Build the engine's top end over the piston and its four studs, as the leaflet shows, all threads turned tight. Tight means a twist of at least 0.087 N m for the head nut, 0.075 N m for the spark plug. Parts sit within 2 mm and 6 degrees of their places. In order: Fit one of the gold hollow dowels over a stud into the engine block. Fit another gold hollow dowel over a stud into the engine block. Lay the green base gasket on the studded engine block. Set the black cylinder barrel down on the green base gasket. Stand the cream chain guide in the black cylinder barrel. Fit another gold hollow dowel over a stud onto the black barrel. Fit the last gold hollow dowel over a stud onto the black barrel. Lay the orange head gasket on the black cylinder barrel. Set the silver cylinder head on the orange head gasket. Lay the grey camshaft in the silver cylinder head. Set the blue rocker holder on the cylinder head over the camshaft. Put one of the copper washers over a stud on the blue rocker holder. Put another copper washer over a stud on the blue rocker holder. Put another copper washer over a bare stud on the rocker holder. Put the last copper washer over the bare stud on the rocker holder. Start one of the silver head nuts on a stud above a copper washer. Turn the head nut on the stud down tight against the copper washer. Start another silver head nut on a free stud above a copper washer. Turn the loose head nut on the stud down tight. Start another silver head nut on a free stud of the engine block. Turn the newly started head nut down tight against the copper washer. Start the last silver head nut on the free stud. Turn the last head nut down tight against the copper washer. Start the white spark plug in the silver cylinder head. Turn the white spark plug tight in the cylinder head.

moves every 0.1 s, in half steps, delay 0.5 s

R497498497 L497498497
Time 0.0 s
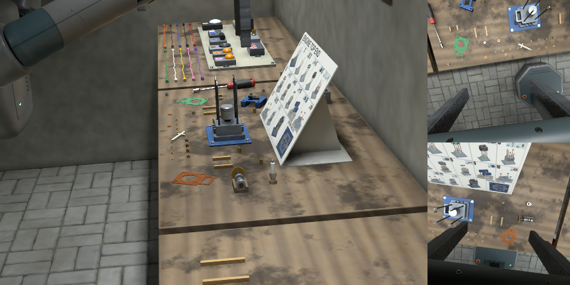C521 R513598685500600500507500400128e462545618 L440589776500600500508500400128e363533810

hold
L497498500
L496498502499498499500
L496500504497496497500
L493502507497494497500
L491504510494492497500e486514509
L489506512493490496500e481516509
L489508515490488496500e478522512
L488510516490488496500e478528515
L489512517488486495500e477534517
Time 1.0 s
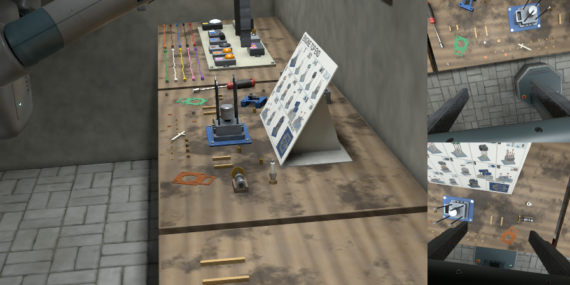C521 R513598685500600500508500400128e462545618 L440589777500600499509499400128e363534811

L489516517488486495500e474540520
L489518517486484495500e473546521
L491522516483484495500e475550521
L494526513481484494500e474556522
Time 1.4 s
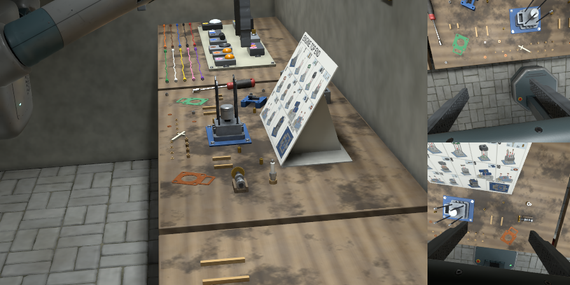C521 R513598686500600500508500400128e462545618 L439590779502600495514495401128e359537813

L493528510480484495500e477560522
L496532507480484495500e483566522
L500534503477486495500e485572522
L506538497477486495500e492572520
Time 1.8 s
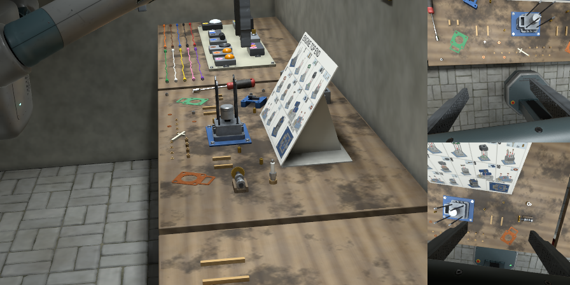C521 R513598686500600500508500400128e462545618 L438593783506599488522487403128e354544816

L511538491474488496500e498576520
L515540484474488496500e508580518
L522540476473490497500e515582516
L527540468474492498500e525584514
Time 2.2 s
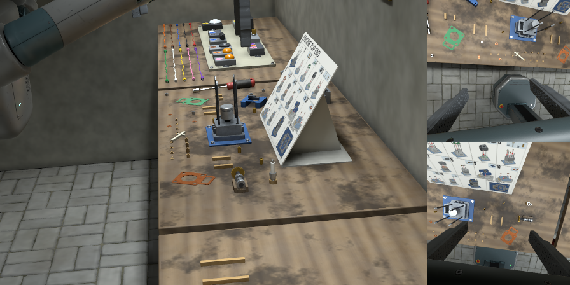C521 R513598686500600500508500400128e462545618 L437598785510597477530475408128e350554820

L531538460474494498500e533586514
L536536452474498498500
L541532443474500498500
Re500504508 L546528434476502500500e565582503
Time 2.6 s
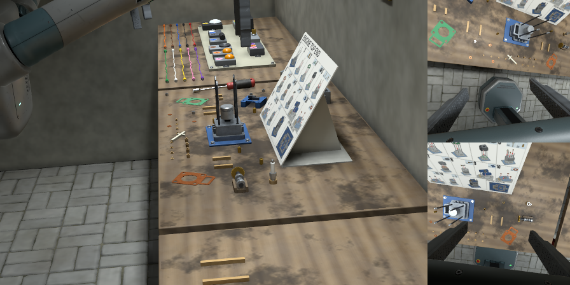C521 R513598686500600500508500400128e462545618 L439604784515592464536461415128e349567824

L549524428477502501500e574576499
L552518423480504501500e583564495
L551514420483504504500e586556492
L552508423487504505500e586542489
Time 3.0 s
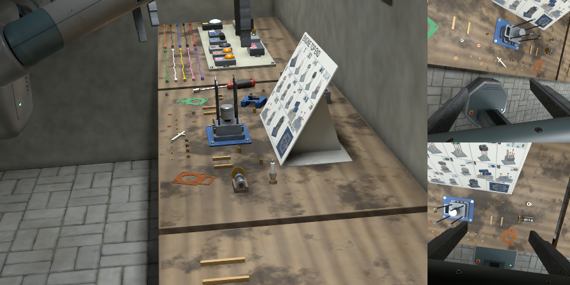C521 R513598686500600500508500400128e462545618 L444611779517585451539448424128e353580826

L551506430493502507500e589530486
L551504438498502509500e591518483
L547504448503498511500e587508482
L545502457509496511500e578496482
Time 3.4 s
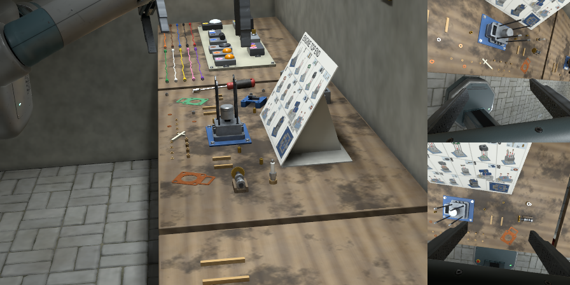C521 R513598686500600500508500400128e462545618 L452616768516578440538439431128e364593826

L541500470513492512500e574486481
L537500480518492513500e573478480
L534500490522490515500e567474480
L528500496523488513500e561468480
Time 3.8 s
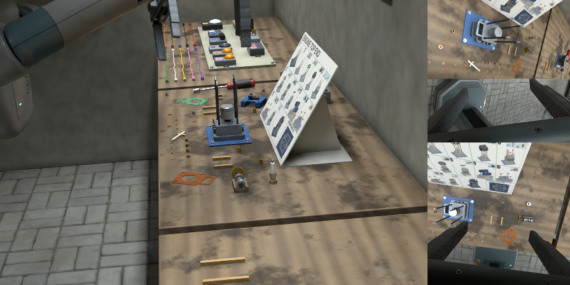C521 R513598685500600500508500400128e462545618 L461618756511575435540437433128e378598823

L524498503526488513500e554460482
L520494508526488513500e547456484
Re499504507 L517490511527488511500e543454482
L516488515529486510500e537452483
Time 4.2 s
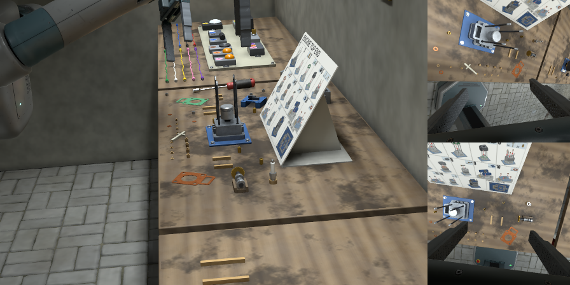C521 R513598686500600500508500400128e462545618 L468618750507580440546444431128e391597820

L513488515527486509500e535454483
L512486519527486509500e533450481
L509482519526488507500e530454482
L508480524526488507500e527454482
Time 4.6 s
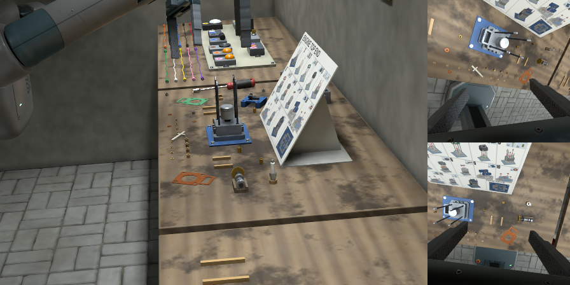C521 R513598686500600500508500400128e462545618 L473619750504588453555459427128e400591817

L507478522524488506500e519456485
L507478522524486503500e520458483
L504478522523486502500e516460485
L502478521520488502500e512462487
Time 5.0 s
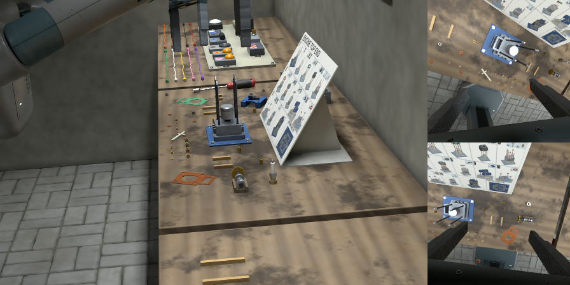C521 R513598685500600500508500400128e462545618 L476617753502594466562472427128e405582814

L502478521517488502500e511468488
L502478518516490501500e511470488
L501480517516490501500e511474488
L499482513513492501500e505476491
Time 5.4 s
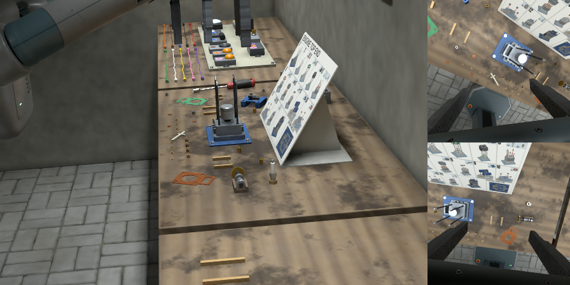C521 R513598686500600500508500400128e462545618 L478614757500598481569486428128e409575812

L499486510510494501500e508482491
L499486507508496500500e507486493
L500490506e505490494
L499492501503498500500
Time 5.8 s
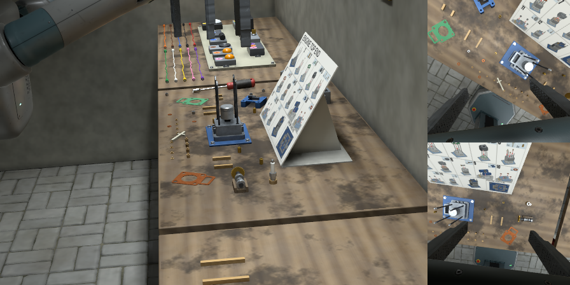C521 R513598686500600500508500400128e462545618 L479611761500600492574495433128e410569810

hold
hold
L499498499
hold
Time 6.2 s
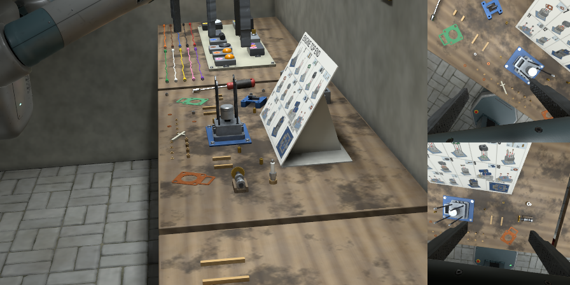C521 R513598685500600500508500400128e462545618 L479609763500600498576499435128e410565809

hold
L497498497
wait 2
L494496495
hold
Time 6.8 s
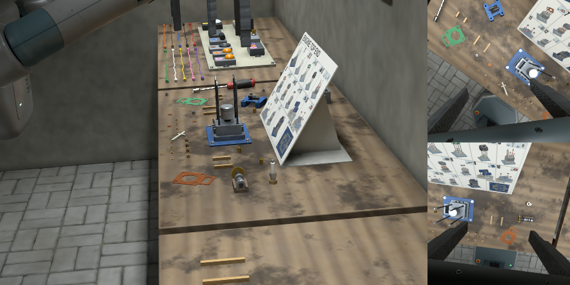C521 R513598686500600500508500400128e462545618 L479608764500600500577500436128e410564808

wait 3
L509506502501494499500
L520522505501486499500
L533556511500474500500
L540590512500464500500
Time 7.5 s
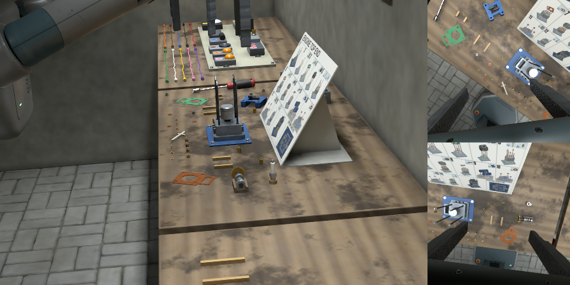C521 R513598686500600500508500400128e462545618 L479608764500600499577500436128e410564809

L539616514501458501500
L533630511503456500500
L524636509501454499500e511552502
L517638505501456499460e509552502
L509640502501462499460e506552503
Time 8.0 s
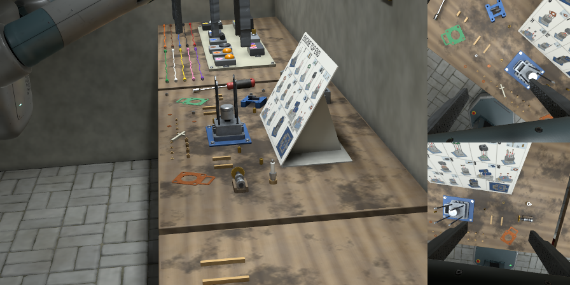C521 R513598685500600500508500400128e462545618 L481610764500600500580500440128e411566808

L504638501501470499460
L500630500500482497460
L499618499499492499460
L499596499499498499464
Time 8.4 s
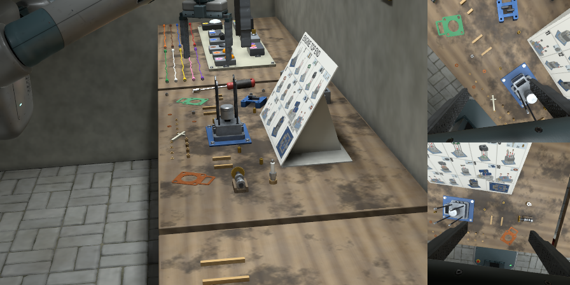C521 R513598686500600500508500400128e462545618 L488632767499600500593501463128e414574808

L497574497
L499548499
L497530497
L500514497
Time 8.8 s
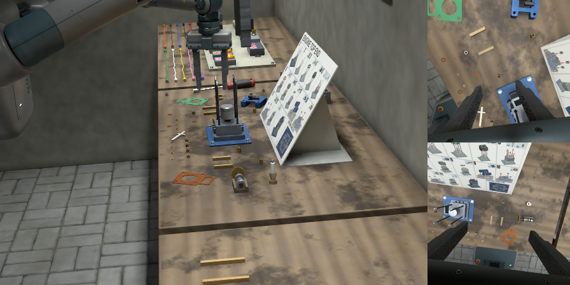C521 R513598685500600500508500400128e462545618 L489656768499600501598501482054e415583809

hold
hold
hold
hold
